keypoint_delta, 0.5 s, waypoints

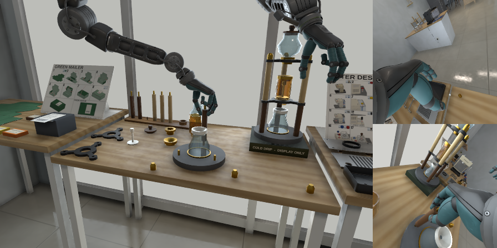R 73 241 873, 6 100 -2, 100 -6 -5, 14, tips 16 32 124, 23 60 125, 6 61 125, -10 43 56. L 361 72 646, -1 100 0, -45 0 89, 69, tips 15 -5 125, 24 -89 126, 6 -89 125, -10 -40 66. Base. Camera 1146, 0 32 95, 100 -1 0

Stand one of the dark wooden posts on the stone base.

R500507500513500499486501501t502519494i498491497m499490496r500499501 L500500500502500495498500503t500500500i500500500m500499500r500500500 B500500500
